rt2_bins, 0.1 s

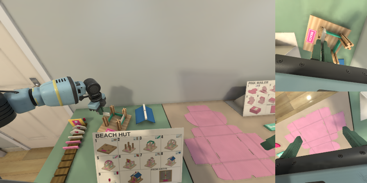R 324 -468 333, 1 -1 -100, 1 100 -1, 110. L 528 279 180, 0 0 -100, 100 -9 0, 5. Base. Head 5 38. Camera 158 8 661, 79 7 -62, 9 -100 0

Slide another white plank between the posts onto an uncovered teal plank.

0 128 128 128 128 128 128 0 143 117 131 128 128 125 255 128 128 128 128 128
